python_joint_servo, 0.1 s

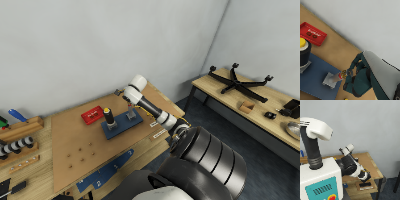R joints 14 37 118 23 -91 31, 474 -389 202, 1 0 -100, 95 -30 1, 11, tips 18 29 106, 18 64 108, 6 44 63, -10 42 57, -22 41 52. Torso joints 336. Base. Head -51 42. Camera 64 -70 701, 43 -58 -69, -78 -62 3
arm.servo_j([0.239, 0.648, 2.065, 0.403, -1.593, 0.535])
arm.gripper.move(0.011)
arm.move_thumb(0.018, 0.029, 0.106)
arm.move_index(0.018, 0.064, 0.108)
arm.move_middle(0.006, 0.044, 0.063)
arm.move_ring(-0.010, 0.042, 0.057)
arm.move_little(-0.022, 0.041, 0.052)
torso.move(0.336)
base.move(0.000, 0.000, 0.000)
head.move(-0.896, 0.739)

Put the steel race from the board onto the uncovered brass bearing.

arm.servo_j([0.224, 0.631, 2.052, 0.384, -1.571, 0.525])
arm.gripper.move(0.006)
arm.move_thumb(0.018, 0.032, 0.105)
arm.move_index(0.019, 0.060, 0.106)
arm.move_ring(-0.011, 0.042, 0.057)
arm.move_little(-0.021, 0.041, 0.052)
